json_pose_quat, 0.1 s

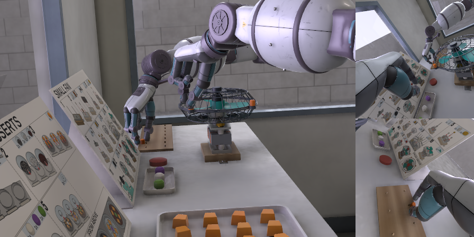R 906 -212 30, -1 0 -100, 61 80 0, 10, tips 22 37 153, 23 81 155, 8 54 92. L 743 144 206, 24 -26 -94, -62 70 -35, 0, tips 21 -44 153, 24 -72 155, 8 -54 93. Base. Camera 707 1263 386, 5 -98 -20, -100 -4 -5
{"right": {"position": [0.906, -0.212, 0.030], "rotation": [0.002, -0.320, -0.948, 0.002], "gripper": 0.010, "thumb": [0.022, 0.037, 0.153], "index": [0.023, 0.081, 0.155], "middle": [0.008, 0.054, 0.092]}, "left": {"position": [0.743, 0.144, 0.206], "rotation": [0.066, -0.350, 0.920, -0.164], "gripper": 0.000, "thumb": [0.021, -0.044, 0.153], "index": [0.024, -0.072, 0.155], "middle": [0.008, -0.054, 0.093]}, "base": [0.000, 0.000, 0.000]}

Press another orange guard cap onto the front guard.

{"right": {"gripper": 0.006, "thumb": [0.022, 0.040, 0.153], "index": [0.024, 0.075, 0.155], "middle": [0.008, 0.054, 0.093]}, "left": {"position": [0.744, 0.144, 0.206]}}
